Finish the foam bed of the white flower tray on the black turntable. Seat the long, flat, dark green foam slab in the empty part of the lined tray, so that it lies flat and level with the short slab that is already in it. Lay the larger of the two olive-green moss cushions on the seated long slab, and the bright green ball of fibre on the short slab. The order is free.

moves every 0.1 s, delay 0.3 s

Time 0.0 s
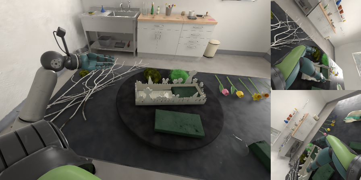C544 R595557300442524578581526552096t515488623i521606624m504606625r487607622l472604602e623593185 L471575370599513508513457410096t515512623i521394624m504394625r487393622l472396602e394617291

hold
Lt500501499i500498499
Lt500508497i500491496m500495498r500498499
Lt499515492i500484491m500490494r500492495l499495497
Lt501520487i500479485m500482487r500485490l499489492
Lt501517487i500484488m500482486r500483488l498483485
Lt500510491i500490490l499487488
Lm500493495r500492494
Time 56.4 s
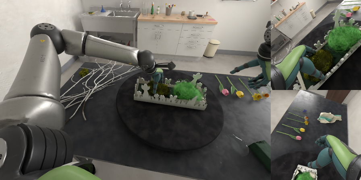C544 R620586353477588540588537470078t515500625i521593626m504593625r487594622l473595607e599545257 L529614370510599487453493412091t515506625i521401626m504399626r488402622l473402605e429542345

L500474500r500496500
L500484500l500498499e499492497
L500492500
hold
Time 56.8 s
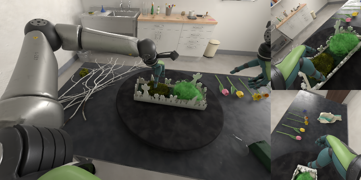C544 R620586353477588540588537470078t515500625i521593626m504593625r487594622l473595607e599545257 L529602370511599487454494412096t515511623i521397625m504394626r488396622l472397603e428539344

hold
hold
hold
hold
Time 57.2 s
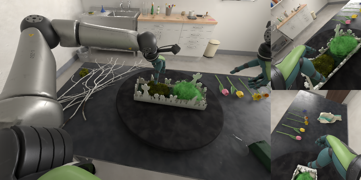C544 R620586353477588540588537470078t515500625i521593626m504593625r487594622l473595607e599545257 L529598370511599487454493412096t515512623i521396625m504393626r488393622l472395602e428536343

hold
hold
hold
hold
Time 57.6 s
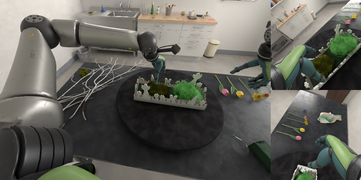C544 R620586353477588540588537470078t515500625i521593626m504593625r487594622l473595607e599545257 L529598370511599487454493412096t515512623i521396625m504393626r488393622l472395602e428537343

hold
hold
hold
hold
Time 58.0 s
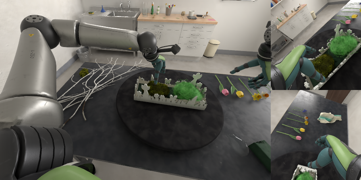C544 R620586353477588540588537470078t515500625i521593626m504593625r487594622l473595607e599545257 L529598370511599487454493412096t515512623i521396625m504393626r488393622l472395602e428537343

hold
hold
hold
hold
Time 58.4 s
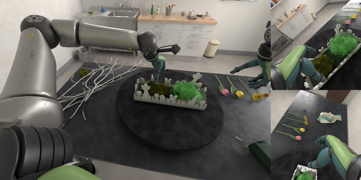C544 R620586353477588540588537470078t515500625i521593626m504593625r487594622l473595607e599545257 L529598370511599487454493412096t515512623i521396625m504393626r488393622l472395602e428537343

hold
hold
hold
hold
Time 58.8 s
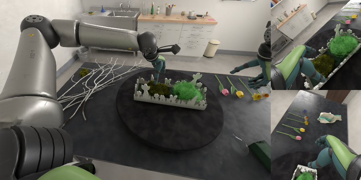C544 R620586353477588540588537470078t515500625i521593626m504593625r487594622l473595607e599545257 L529598370511599487454493412096t515512623i521396625m504393626r488393622l472395602e428537343

hold
hold
hold
hold
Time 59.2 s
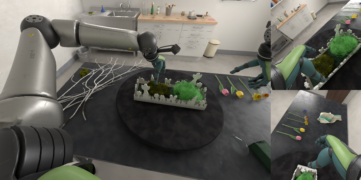C544 R620586353477588540588537470078t515500625i521593626m504593625r487594622l473595607e599545257 L529598370511599487454493412096t515512623i521396625m504393626r488393622l472395602e428537343

hold
hold
hold
hold
